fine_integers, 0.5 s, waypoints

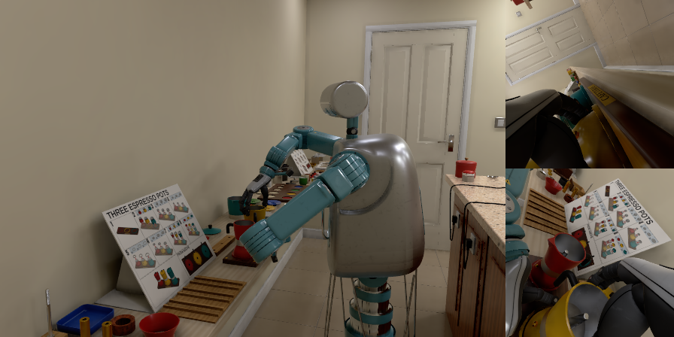R 434 -45 152, 0 0 -100, 64 77 0, 73, tips 4 5 123, 27 91 126, 9 95 125. L 433 -45 45, 88 -33 -33, 35 94 0, 75, tips 9 -1 124, 24 -92 126, 6 -89 125. Base. Camera -18 1403 551, 30 -94 -16, -95 -31 0
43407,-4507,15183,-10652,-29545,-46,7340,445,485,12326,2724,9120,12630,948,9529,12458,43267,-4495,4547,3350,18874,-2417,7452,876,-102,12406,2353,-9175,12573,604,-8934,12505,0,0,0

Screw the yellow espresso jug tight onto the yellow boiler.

43765,-4735,14768,-24091,-20089,59,5920,2918,4568,11696,2046,7543,12712,518,6931,12158,43397,-4483,4315,3088,18936,-2108,5428,1891,-4010,11989,2129,-7128,12579,585,-7153,12318,-6,-9,-4
